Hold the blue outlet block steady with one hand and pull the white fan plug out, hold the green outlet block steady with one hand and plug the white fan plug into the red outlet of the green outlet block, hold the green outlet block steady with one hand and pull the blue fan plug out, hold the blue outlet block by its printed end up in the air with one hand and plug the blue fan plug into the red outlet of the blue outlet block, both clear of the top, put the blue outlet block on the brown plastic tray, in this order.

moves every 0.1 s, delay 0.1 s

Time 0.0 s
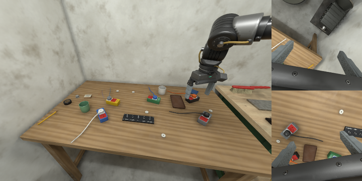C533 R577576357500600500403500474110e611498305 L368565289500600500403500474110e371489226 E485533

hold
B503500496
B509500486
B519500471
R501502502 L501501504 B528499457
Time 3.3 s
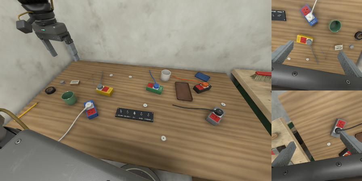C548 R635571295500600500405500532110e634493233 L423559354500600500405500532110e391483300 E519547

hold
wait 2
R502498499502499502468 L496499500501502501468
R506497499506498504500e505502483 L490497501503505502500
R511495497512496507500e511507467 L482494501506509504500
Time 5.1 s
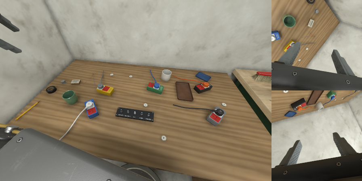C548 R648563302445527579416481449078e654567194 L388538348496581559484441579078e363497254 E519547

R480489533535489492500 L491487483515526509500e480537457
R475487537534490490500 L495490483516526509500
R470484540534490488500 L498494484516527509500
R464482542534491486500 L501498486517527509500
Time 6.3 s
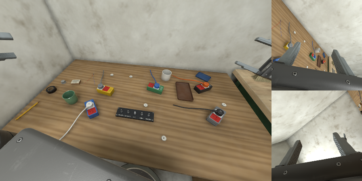C548 R594546348414485549475596485078e648579248 L402542338562527573565430471078e347560235 E519547

R446505524526499476500 L543524513522526515500
R448510521525499476500 L547527514521525517500
R450515518523499476500 L550529513520525518500
R452518515522498477500 L552532511519525519500
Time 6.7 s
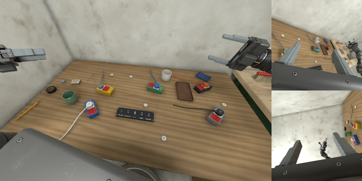C548 R575549356410497544505599516078e643572262 L420552343578525557562457434078e346563248 E519547

R454520513521498478500 L551536509518525520500
R457522510520497479500 L549539506516524521500
R459522508519497479500 L546542502515524522500
R462523506519497480500 L541543498514524523500
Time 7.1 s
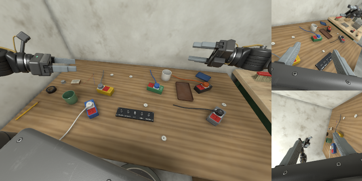C548 R556558360410512541531584545078e638567272 L440568346586538535541491409078e345556269 E519547

R464523504518497482500 L535545495514524524500
R466523502516496483500 L527546493513524525500
R467522500516496484500 L520546492512524525500
R469521499515495484500 L512545491511524525500
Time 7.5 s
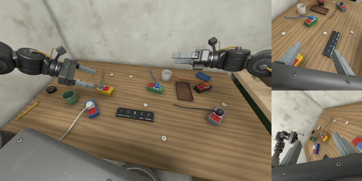C548 R541567361412524541546560565078e633565278 L452587343577562516506518402078e351552291 E519547

R471522498514495485500 L505544490511524525500
R472520497514495486500 L497541490511525526500
R473520496514495487500 L490539490510525526500e523491538
R474519495513495487500 L483536492509526526500e524488535
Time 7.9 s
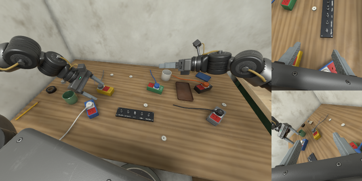C548 R529576360415534540551535579078e627563284 L451604339554584503463527411078e360549308 E519547

R476519494512495487500 L477531494508526526500
R477518494512495488500 L472527496507525526500
R478517493511495489500 L470522498506524525500e526485527
R482515494509496491500 L471515499504521522500e523478521
